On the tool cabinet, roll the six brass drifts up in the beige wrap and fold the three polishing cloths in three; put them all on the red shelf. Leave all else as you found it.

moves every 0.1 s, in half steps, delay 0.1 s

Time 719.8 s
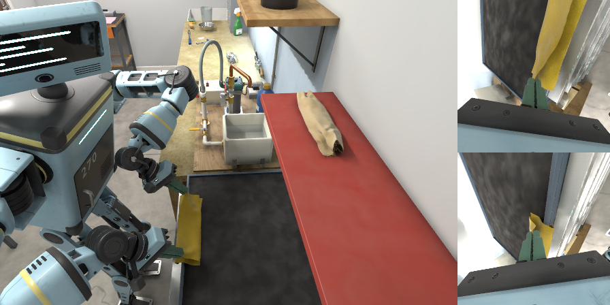C542 R468673340563572528434569471001e381625267 L464673395570572504429570495002e460607456

R490510499503500495500 L488510499
R492508500 L492508500501500496500
R494504500501500498500 L494506500
hold
L500500500
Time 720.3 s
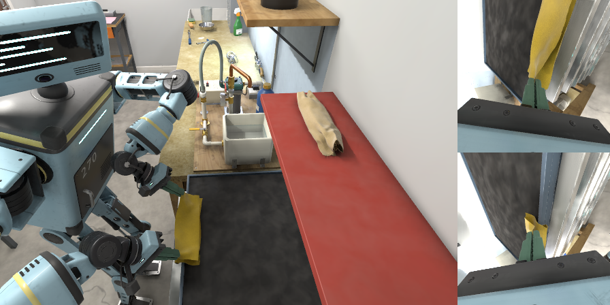C542 R466675340565570529436572472001e378625267 L462675395572569505431572495002e460608453

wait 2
R496506499501494498500 L496504501500498492500
R492510498501490498500 L491508502502498486500
R494508498 L492508500
R498502499 L496502499501500496500
R500500500500498500500
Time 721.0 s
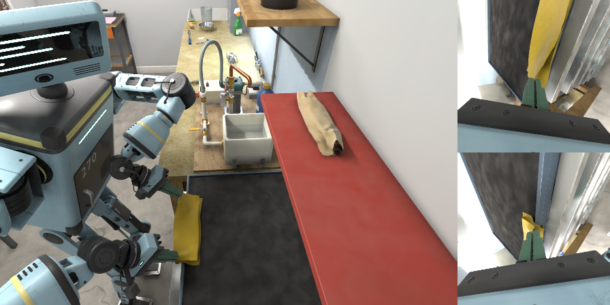C542 R465677340565569532438572469001e377625267 L461677395576564506436576495002e459609449

R500500500
hold
R500500500500500500528 L500500500500500500528
hold
hold
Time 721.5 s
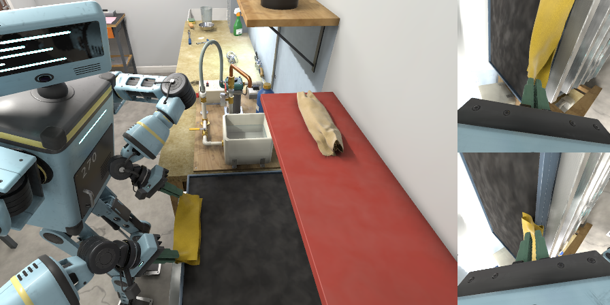C542 R465677340564569533438572469023e376625267 L461677395576564506436577495017e459609449

hold
hold
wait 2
R496500501 L496500499501500498500
R491502502498498499500 L490500499499502496500
R489506501 L487504501500502494500
